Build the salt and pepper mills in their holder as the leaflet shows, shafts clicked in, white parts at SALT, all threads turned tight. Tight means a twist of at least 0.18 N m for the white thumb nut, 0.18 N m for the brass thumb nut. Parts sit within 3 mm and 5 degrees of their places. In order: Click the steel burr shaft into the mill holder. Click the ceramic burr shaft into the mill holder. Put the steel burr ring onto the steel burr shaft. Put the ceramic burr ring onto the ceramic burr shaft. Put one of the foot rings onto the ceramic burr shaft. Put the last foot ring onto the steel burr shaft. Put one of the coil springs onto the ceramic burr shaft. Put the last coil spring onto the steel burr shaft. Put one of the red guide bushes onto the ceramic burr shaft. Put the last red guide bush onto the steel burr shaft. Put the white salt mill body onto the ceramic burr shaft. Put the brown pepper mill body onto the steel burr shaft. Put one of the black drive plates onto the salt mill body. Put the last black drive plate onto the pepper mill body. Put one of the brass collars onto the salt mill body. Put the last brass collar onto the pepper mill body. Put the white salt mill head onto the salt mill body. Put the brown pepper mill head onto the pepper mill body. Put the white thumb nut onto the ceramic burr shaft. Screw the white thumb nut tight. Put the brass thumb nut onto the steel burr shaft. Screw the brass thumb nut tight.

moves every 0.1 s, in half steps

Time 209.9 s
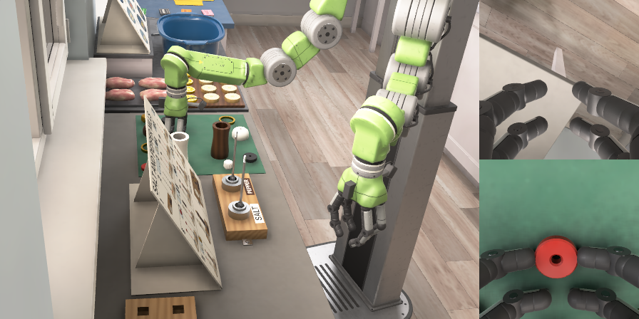C531 R468721644500600500495500400029t518476631i518521631m482515629r482485629e543663663 L572677481500600500560500420021t518518647i518482647m482482646r482518647e600640548

hold
R502500501t500502499i500498499
Rt500500499i500499500m500499500r500501500
R502500501500502500500t500499500i500501500m500500499r500500499
Rt500498500i500502500m500501500r500499500
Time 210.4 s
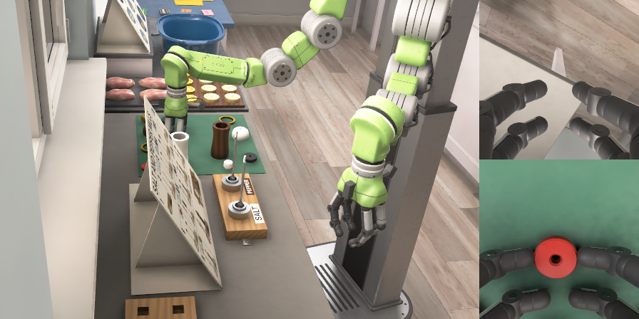C531 R468721644500600500495500400031t518474631i518521631m482515629r482485629e543663663 L572677481501600500560500420021t518518647i518482647m482482646r482518647e600640548

Rt500498500i500503500m500503500r500497500
R502496501t500497500i500504500m500504500r500496500
R500474500500506506500t500493500i500510500m500512501r500488501
R497450497500514511500m500512501r500488501
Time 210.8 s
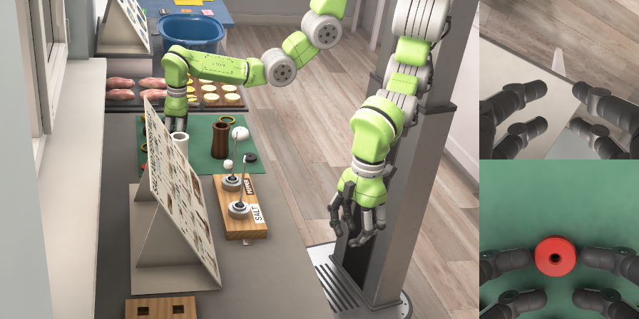C531 R468720644500600500494500400036t518472631i518524631m482518629r482482629e544663663 L572677481501600500560500420021t518518647i518482647m482482646r482518647e600640548

R494448494503528520500t500498501i500505500m500511502r500490502
R493460489505540527500t500501500r500494501
R494470487509552533500
R497474486514560537500
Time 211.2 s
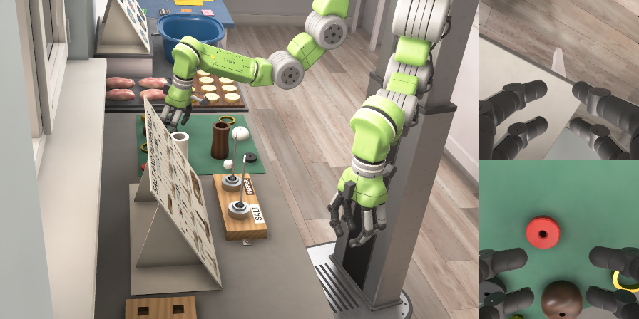C531 R466710642481598507466500406046t518469631i518531631m482530631r482470630e549665662 L572677481501600500561500420021t518518647i518482647m482482646r482518647e600640548

R503480486521562537500
R510486489524562534500
R520496490526562533500
R530506494530560530500
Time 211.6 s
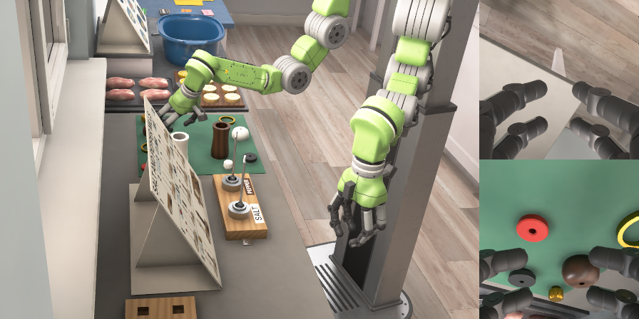C531 R468707640467587536427501431046t518469631i518531631m482530631r482470630e553667657 L572677481501600500560500420021t518518647i518482647m482482646r482518647e600640548

R537514498528552523500
R538518501524542517500
R526512503514524509500
hold
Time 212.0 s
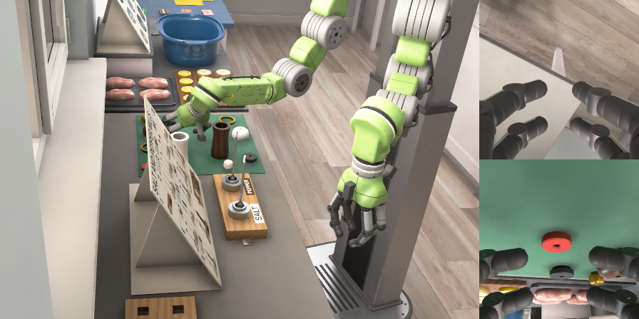C531 R474709640470575559410499456046t518469631i518531631m482530631r482470630e553666652 L572677481501600500560500420021t518518647i518482647m482482646r482518647e600640548

hold
R501500503
R499502504
R493512514
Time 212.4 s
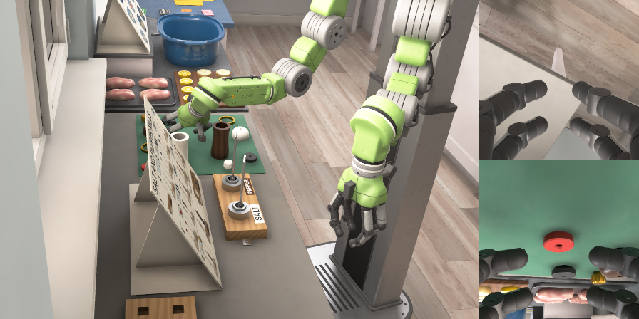C531 R475709640471575559410500456046t518469631i518531631m482530631r482470630e553666652 L572677481500600500560500420021t518518647i518482647m482482646r482518647e600640548

R487522529501502498500
R484530537
R483534536
R488528528
